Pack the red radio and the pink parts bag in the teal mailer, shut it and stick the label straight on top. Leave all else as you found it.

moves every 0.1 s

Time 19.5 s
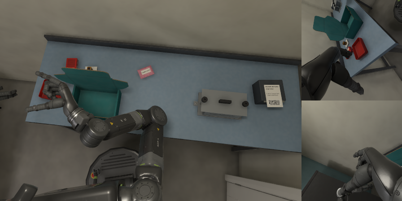C574 R411650300402482509508504600072t515488623i515605624m506544575r490540566l478539560e506718290 L331723321497587550400497499096t515512623i523395624m506394625r490460566l479461560e314701230

R539531550503495485500t500512501i500484497e581488486 L508529550t500489501i501507501m500512500
R540530549503495485500t500513501i500488494e575480483 L524524547t500493501i501505500m500505500
R538529546503495485500t500510500i500496497e564474482 L539518538t500495500i500504500m500504500
R536528544502495485500i500498496 L548513530t500496501m500502500l500500499
R535528544502495485500t500501497 L553510525t500499500i500501500l500499500
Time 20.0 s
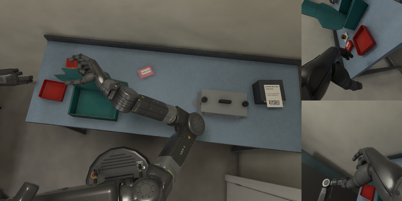C574 R431669326401511499499498600046t515504625i515587621m506544575r490540566l478539560e542708282 L343737345497587549400497499081t515501625i524406625m506405625r490460566l479461560e327706249

R535528545503495485500t500501497 L556508524
R536529547503495485500t500504493 L557508524
R536529546502495486500t500505499i500497500m500500499 L556508523
R535529545502495485500t500507502i500493499m500500497r500500498l501501498 L556508523500501500500
R533529544503495485500t500500499i500501500m500499500r500500501l501500500 L555508523e531499525
